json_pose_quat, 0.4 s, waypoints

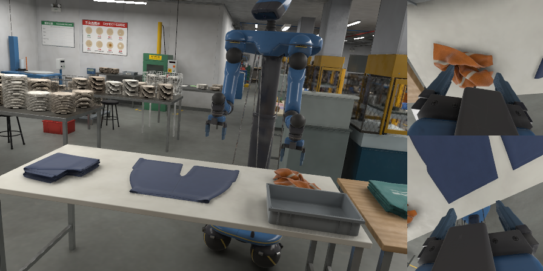R 499 -125 212, 0 0 -100, 0 -100 0, 94. L 497 333 156, 0 0 -100, 0 -100 0, 94. Base. Camera 2204 588 687, -88 -41 -25, -44 90 8
{"right": {"position": [0.499, -0.125, 0.212], "rotation": [0.001, 1.000, 0.000, 0.002], "gripper": 0.094}, "left": {"position": [0.497, 0.333, 0.156], "rotation": [0.001, 1.000, 0.000, 0.002], "gripper": 0.094}, "base": [0.000, 0.000, 0.000]}

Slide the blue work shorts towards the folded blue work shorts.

{"right": {"position": [0.502, -0.126, 0.210], "rotation": [0.000, 1.000, 0.000, 0.000]}, "left": {"position": [0.500, 0.332, 0.154], "rotation": [0.000, 1.000, 0.000, 0.000]}, "base": [0.056, -0.004, -0.169]}
